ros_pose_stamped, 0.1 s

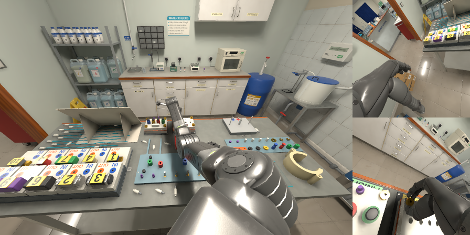R 550 -600 74, 0 0 -100, 48 -88 0, 21, tips 13 28 124, 24 64 125, 7 65 125, -9 40 60, -21 39 54. L 261 523 486, 0 0 -100, -100 0 0, 96, tips 15 12 123, 21 -106 124, 4 -106 125, -13 -107 122, -28 -104 102. Base. Head -48 38. Camera 49 -64 640, 53 -59 -61, -75 -67 0
right_pose: {position: {x: 0.5497, y: -0.6003, z: 0.0737}, orientation: {x: -0.968, y: -0.249, z: 0.001, w: 0.000}}
right_gripper: {position: 0.0208}
right_thumb: {thumb_x: 0.0131, thumb_y: 0.0285, thumb_z: 0.1240}
right_index: {index_x: 0.0237, index_y: 0.0637, index_z: 0.1250}
right_middle: {middle_x: 0.0066, middle_y: 0.0647, middle_z: 0.1247}
right_ring: {ring_x: -0.0094, ring_y: 0.0396, ring_z: 0.0605}
right_little: {little_x: -0.0213, little_y: 0.0392, little_z: 0.0544}
left_pose: {position: {x: 0.2609, y: 0.5230, z: 0.4855}, orientation: {x: 0.708, y: -0.707, z: -0.001, w: 0.002}}
left_gripper: {position: 0.0960}
left_thumb: {thumb_x: 0.0151, thumb_y: 0.0120, thumb_z: 0.1231}
left_index: {index_x: 0.0211, index_y: -0.1057, index_z: 0.1242}
left_middle: {middle_x: 0.0040, middle_y: -0.1062, middle_z: 0.1253}
left_ring: {ring_x: -0.0125, ring_y: -0.1069, ring_z: 0.1215}
left_little: {little_x: -0.0281, little_y: -0.1044, little_z: 0.1022}
base: {forward: 0.0000, left: 0.0000, turn_left: 0.000}
head: {pan: -0.841, tilt: 0.655}

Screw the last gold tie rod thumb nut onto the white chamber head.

right_pose: {position: {x: 0.5493, y: -0.6013, z: 0.0738}, orientation: {x: -0.877, y: -0.480, z: 0.002, w: 0.000}}
right_gripper: {position: 0.0214}
right_thumb: {thumb_x: 0.0139, thumb_y: 0.0293, thumb_z: 0.1240}
right_index: {index_x: 0.0236, index_y: 0.0640, index_z: 0.1250}
right_middle: {middle_x: 0.0066, middle_y: 0.0645, middle_z: 0.1246}
right_ring: {ring_x: -0.0099, ring_y: 0.0402, ring_z: 0.0635}
right_little: {little_x: -0.0212, little_y: 0.0392, little_z: 0.0569}
left_pose: {position: {x: 0.2607, y: 0.5230, z: 0.4855}, orientation: {x: 0.708, y: -0.707, z: -0.001, w: 0.002}}
base: {forward: -0.0001, left: 0.0000, turn_left: 0.000}
